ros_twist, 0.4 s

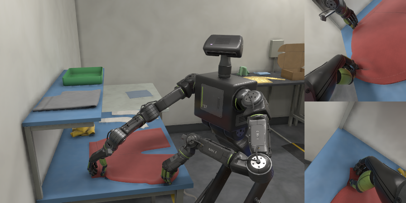R 679 -138 836, 0 0 -100, 81 -58 0, 24, tips 15 30 124, 20 73 124, 4 65 124, -13 67 122, -28 68 109. L 407 83 836, 0 0 -100, -93 36 -1, 0, tips 14 -58 116, 26 -59 125, 3 -54 123, -12 -53 122, -28 -55 109. Base. Camera 1010 967 1574, -48 -82 -31, -86 51 -1

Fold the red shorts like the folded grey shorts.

right_twist: {linear: {x: 0.010, y: -0.009, z: 0.000}, angular: {x: 0.00, y: 0.00, z: 0.00}}
right_gripper: {position: 0.056}
right_thumb: {thumb_x: -0.002, thumb_y: -0.026, thumb_z: -0.001}
right_index: {index_x: 0.005, index_y: -0.004, index_z: 0.002}
right_middle: {middle_x: 0.003, middle_y: 0.025, middle_z: 0.001}
right_ring: {ring_x: 0.000, ring_y: 0.013, ring_z: 0.000}
right_little: {little_x: 0.000, little_y: 0.013, little_z: 0.000}
left_twist: {linear: {x: 0.000, y: 0.000, z: 0.000}, angular: {x: 0.00, y: 0.00, z: 0.00}}
left_gripper: {position: 0.000}
left_thumb: {thumb_x: 0.000, thumb_y: 0.000, thumb_z: 0.000}
left_index: {index_x: 0.000, index_y: 0.000, index_z: 0.000}
left_middle: {middle_x: 0.000, middle_y: 0.000, middle_z: 0.000}
left_ring: {ring_x: 0.000, ring_y: 0.000, ring_z: 0.000}
left_little: {little_x: 0.000, little_y: 0.000, little_z: 0.000}
cmd_vel: {linear: {x: 0.000, y: 0.000}, angular: {z: 0.000}}
